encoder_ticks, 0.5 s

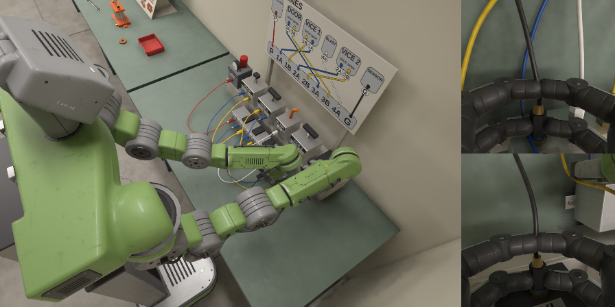R joints 6 29 48 25 154 126 45, 640 -177 123, 3 31 -95, 2 95 31, 0, tips 18 -5 129, 18 4 129, -18 11 129, -18 -12 129. L joints -34 35 23 35 119 127 76, 554 -38 32, 2 31 -95, -1 95 31, 0, tips 19 6 129, 18 -3 129, -18 -12 129, -18 12 129. Torso joints 719. Base. Camera 115 -415 1049, 30 45 -84, 85 -53 2
2113,2374,2597,2328,3797,3486,2557,0,18,-5,129,18,4,129,-18,11,129,-18,-12,129,1666,2447,2309,2449,3398,3499,2917,0,19,6,129,18,-3,129,-18,-12,129,-18,12,129,719,0,0,2048

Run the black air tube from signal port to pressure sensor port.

2112,2385,2591,2324,3797,3484,2557,24,18,-21,131,18,22,131,-18,20,130,-18,-20,130,1668,2454,2305,2446,3399,3495,2918,49,18,35,131,18,-35,130,-18,-34,130,-18,33,130,719,1,0,2049
